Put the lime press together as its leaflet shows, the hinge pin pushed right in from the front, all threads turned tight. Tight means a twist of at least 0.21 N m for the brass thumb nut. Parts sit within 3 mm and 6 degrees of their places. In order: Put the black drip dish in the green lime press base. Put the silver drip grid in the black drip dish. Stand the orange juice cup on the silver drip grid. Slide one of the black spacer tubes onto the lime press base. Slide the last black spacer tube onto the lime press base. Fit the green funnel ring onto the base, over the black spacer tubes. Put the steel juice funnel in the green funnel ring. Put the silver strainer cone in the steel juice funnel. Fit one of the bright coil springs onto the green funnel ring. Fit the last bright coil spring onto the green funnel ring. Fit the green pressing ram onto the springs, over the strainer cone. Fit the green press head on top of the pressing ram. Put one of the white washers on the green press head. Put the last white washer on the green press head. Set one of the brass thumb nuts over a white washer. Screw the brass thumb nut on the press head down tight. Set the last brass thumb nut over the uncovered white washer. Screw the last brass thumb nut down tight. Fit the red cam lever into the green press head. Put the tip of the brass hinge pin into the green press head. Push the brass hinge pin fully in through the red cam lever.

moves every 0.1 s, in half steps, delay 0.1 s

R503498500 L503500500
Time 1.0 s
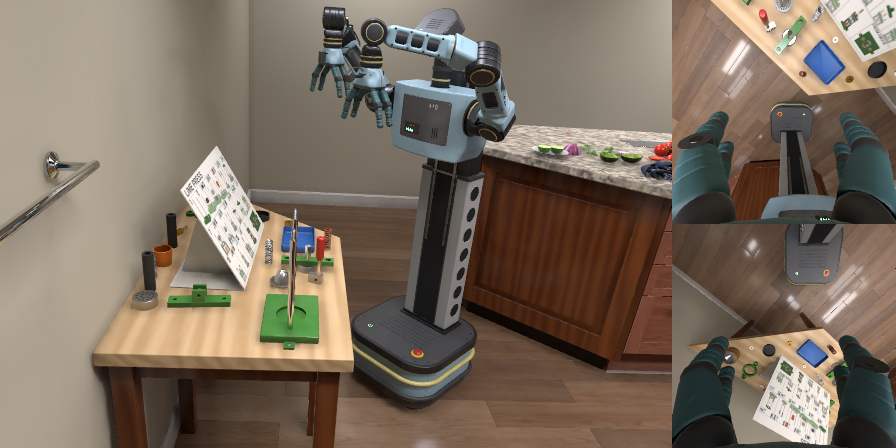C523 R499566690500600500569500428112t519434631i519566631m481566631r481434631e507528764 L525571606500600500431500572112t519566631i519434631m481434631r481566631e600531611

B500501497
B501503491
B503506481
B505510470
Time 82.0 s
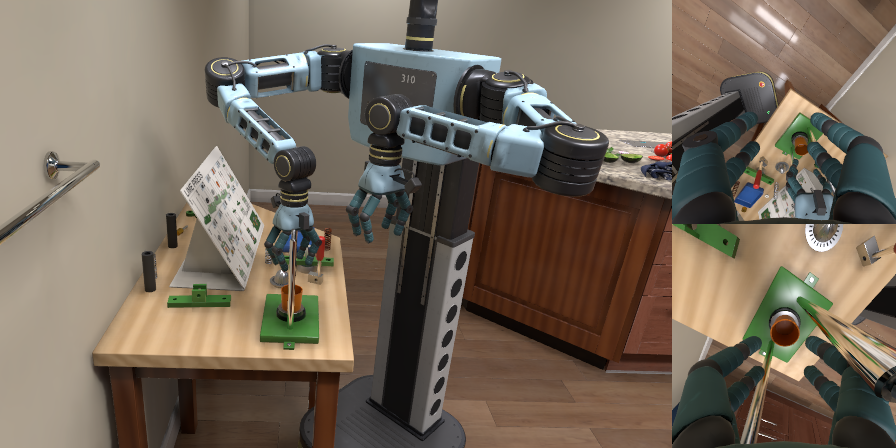C523 R484631513501600497582501557045t519469630i519530631m481531631r481470631e438546568 L526599482500600500418500443054t518535631i519465631m481464631r481535631e591549443

R501362501501498499500t500504501i500497501m500497501r500503501e492430521
R499372501501492499500t500503500i500495500m500495500r500505500e493434522
R494384503500480497500i500497500m500497500r500503500
R483400508497460494500t500503499i500495499m500495499r500505499
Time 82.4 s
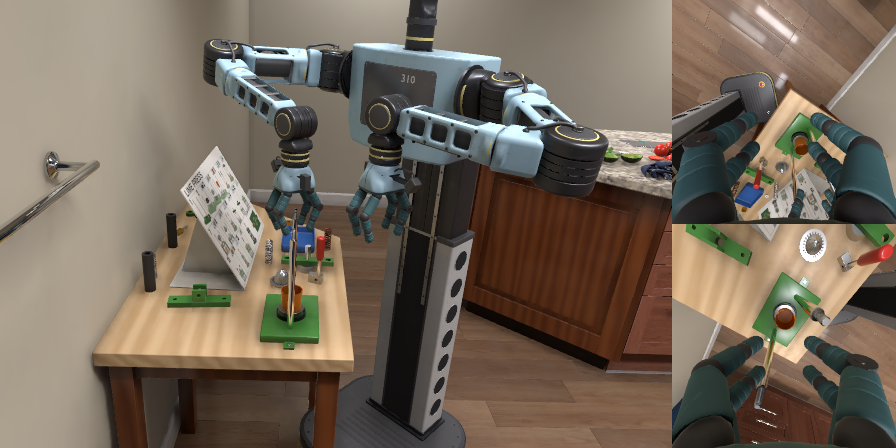C523 R483610513502600497582501558040t519472631i519528631m481528631r481472631e436536572 L526599482500600500418500443054t518535631i519465631m481464631r481535631e591549443

R467416511496440493500t500501500i500501500m500500501r500500501
R448436518495428491500i500501500m500501500r500499500
R433452521493420490500
R423468522493418490500
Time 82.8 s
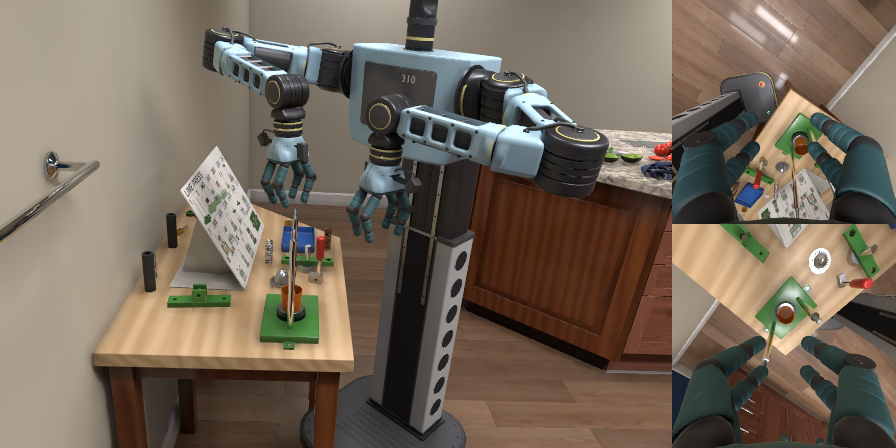C523 R479596514506600496564500577037t519473631i519526631m481526631r481474631e434530579 L526599482500600500418500443054t518535631i519465631m481464631r481535631e591549443

R417478525495418488500
R414488525495418488500
R414494525498418489500
R414498525498416489500
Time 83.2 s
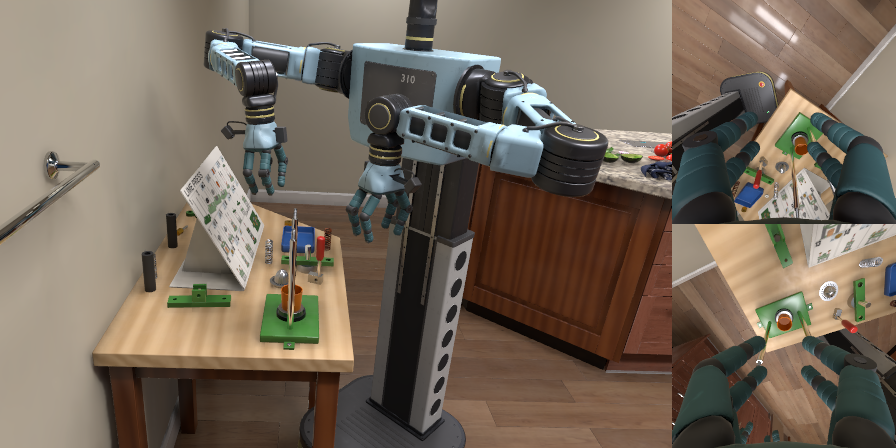C523 R467591517514599497526500597037t519473631i519527631m481527631r481473631e433532591 L526599482500600500418500443054t518535631i519465631m481464631r481535631e591549443

R414500525500416489500
R414502525500416489500e500504506
R416504524503416489500
R414504522503418489500
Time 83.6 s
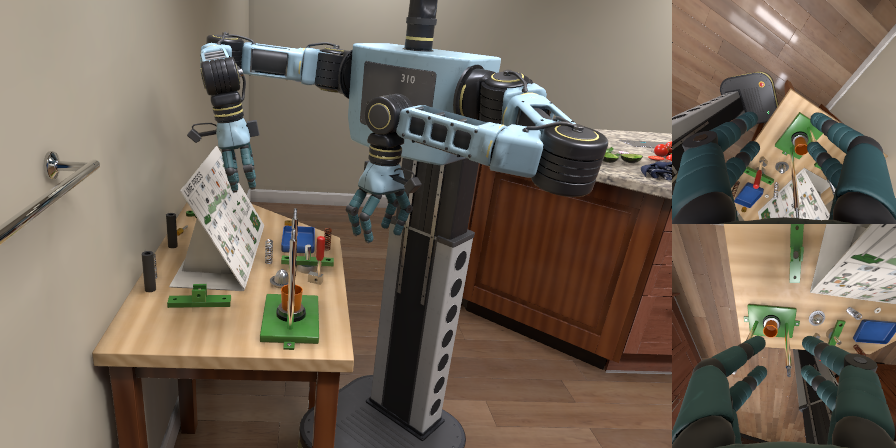C523 R453591521520598504481500598038t519473631i519527631m481528631r481473631e433535595 L526599482500600500418500442054t518535631i519465631m481464631r481535631e591549443

R416502524505418490500
R416502524506418492500
R420502522507420493500
R443502518506440495500
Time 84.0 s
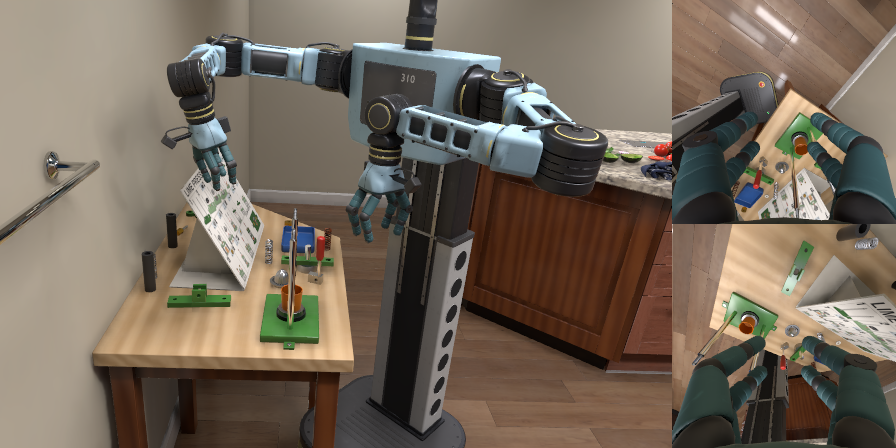C523 R440592525522596515441501581038t519473631i519527631m481528631r481473631e433535593 L526599482500600500418500443054t518535631i519465631m481464631r481535631e591549443

R468502510
hold
hold
hold
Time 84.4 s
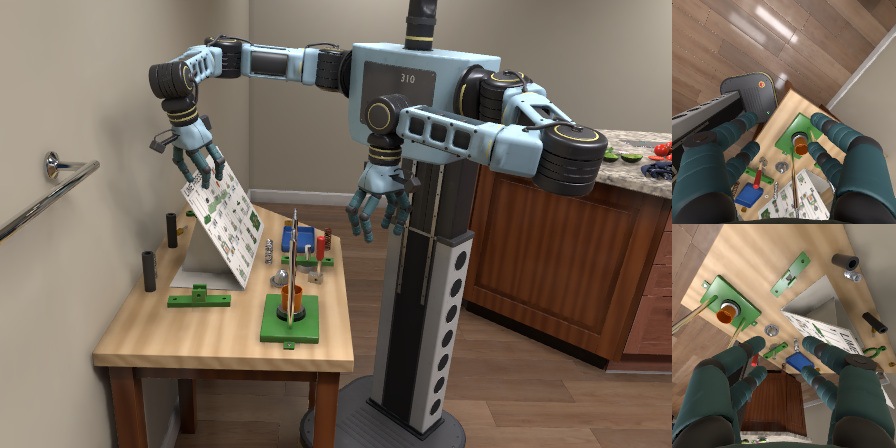C523 R432592527520595523422501563038t519473631i519527631m481528631r481473631e433536590 L525599482500600500418500443054t518535631i519465631m481464631r481535631e591549443

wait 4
R503498500
hold
hold
R477500508503476497500
R451502515506450497500
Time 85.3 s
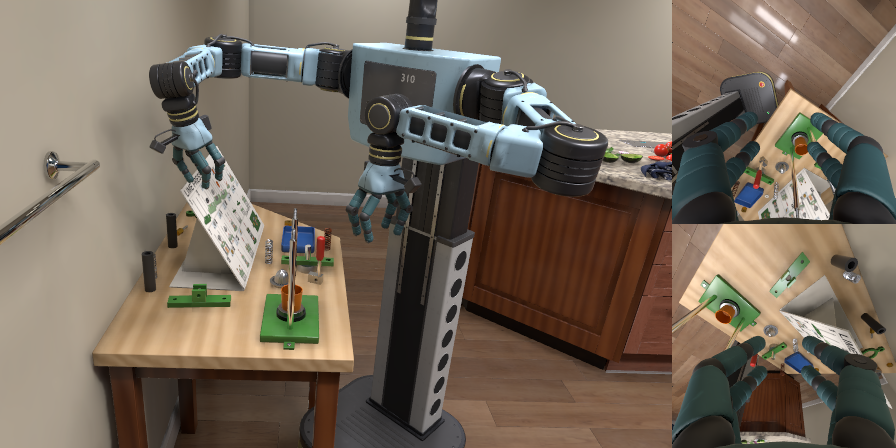C523 R432592527519595523422500563038t519473631i519527631m481528631r481473631e433535590 L526599482500600500418500443054t518535631i519465631m481464631r481535631e591549443

R428504520509430495500
R420506522510420496500
R418508524511418498500
R418510524513416499500
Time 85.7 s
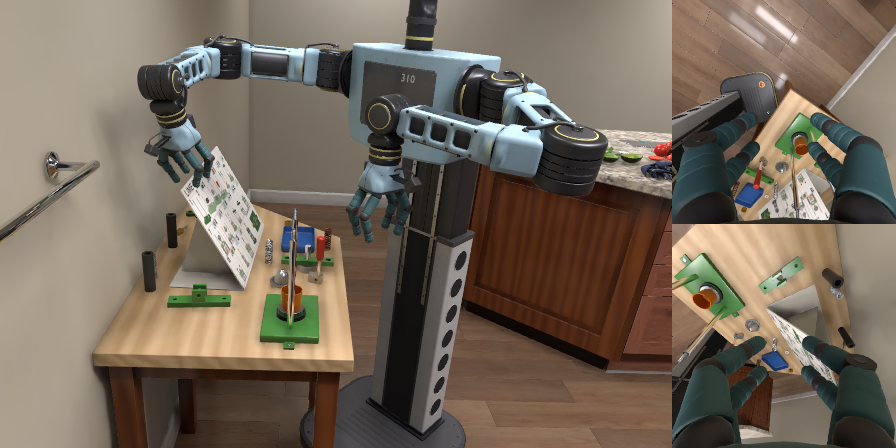C523 R423593529513594532407501537038t519473631i519527631m481528631r481473631e433536587 L526599482500600500418500442054t518535631i519465631m481464631r481535631e591549443

R420514525513416499500
R421518524513416502500e502496487
R424528524511416503500e500498497
R428538523513416505500e500500503
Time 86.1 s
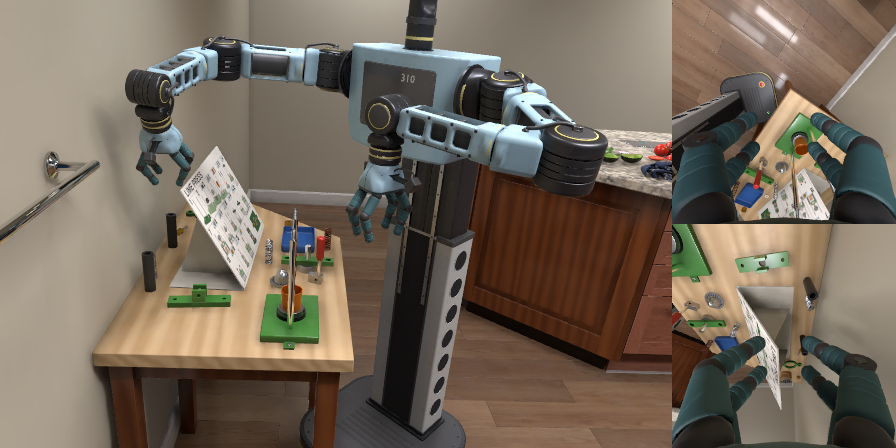C523 R410595533498592540400501493038t519473631i519527631m481528631r481472631e433536584 L526599482500600500418500443054t518535631i519465631m481464631r481535631e591549443

R440552520511416506500
R451566518510418507500
R468582513508428506500
R484596509505444506500
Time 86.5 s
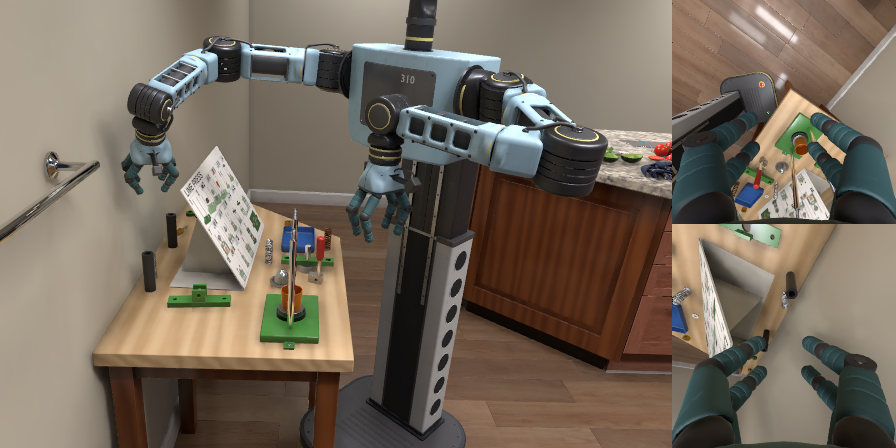C523 R399602536478589540413501451038t519473631i519527631m481528631r481472631e433536585 L526599482500600500418500443054t518535631i519465631m481464631r481535631e591549443

R494612505504464504500
R500624503
R501628501
R503622500
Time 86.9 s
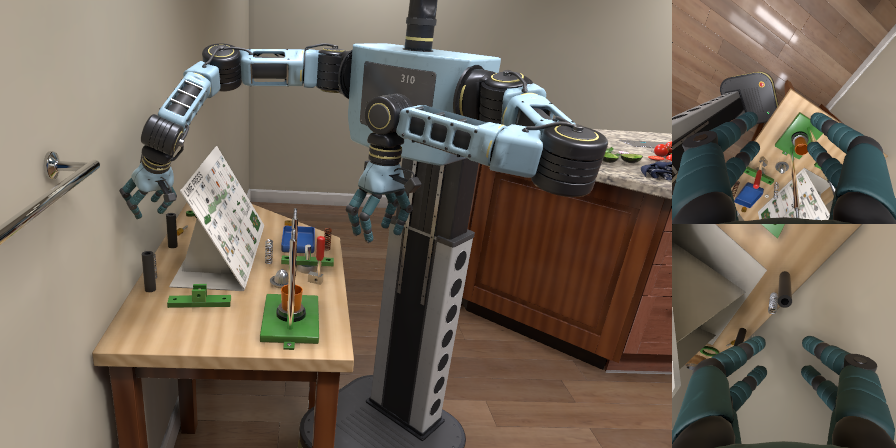C523 R396618537467587537427501432038t519473631i519527631m481528631r481472631e433542585 L526599482500600500418500442054t518535631i519465631m481464631r481535631e591549443

R504606502
R504588502
R504564502
R504542502
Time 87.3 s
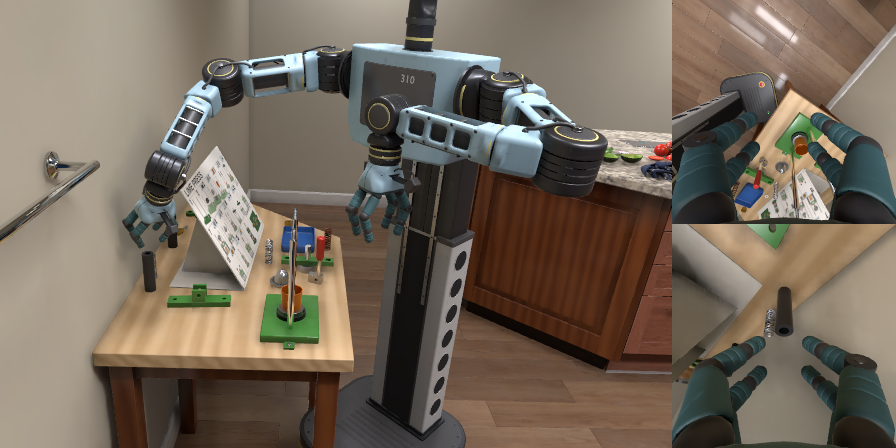C523 R396636537466587537428501431038t519473631i519527631m481528631r481472631e435550580 L525599482500600500418500443054t518535631i519465631m481464631r481535631e591549443

hold
hold
R501502501
hold
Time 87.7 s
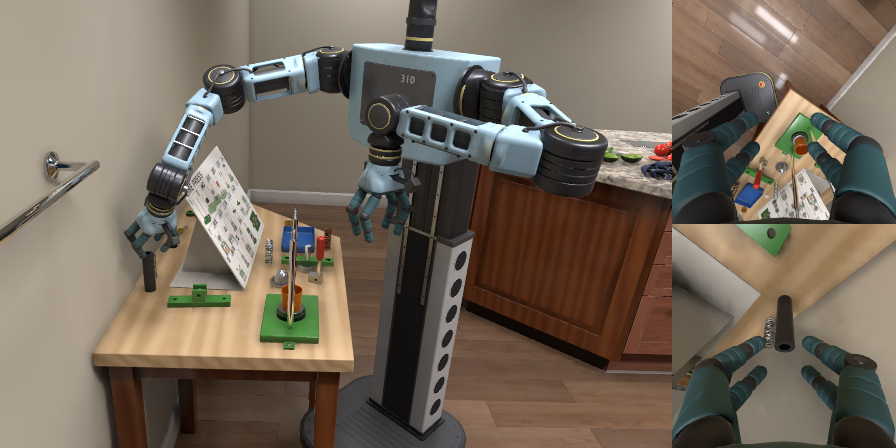C523 R396641537466587536428500431038t519473631i519527631m481528631r481472631e435553579 L526599482500600500418500443054t518535631i519465631m481464631r481535631e591549443

R501500501
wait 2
R501522501
R501544499
R501560499
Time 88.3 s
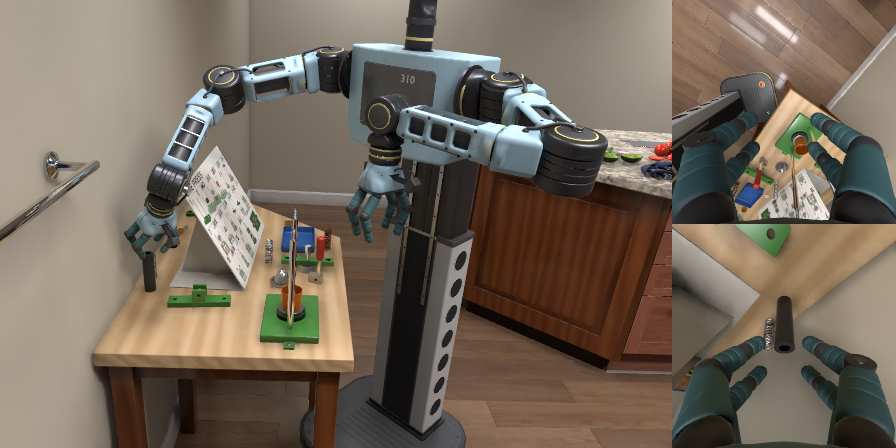C523 R396642537466587536428500431038t519473631i519527631m481528631r481472631e436553579 L526599482500600500418500442054t518535631i519465631m481464631r481535631e591549443

R501558499
R501540499
R501522501
hold
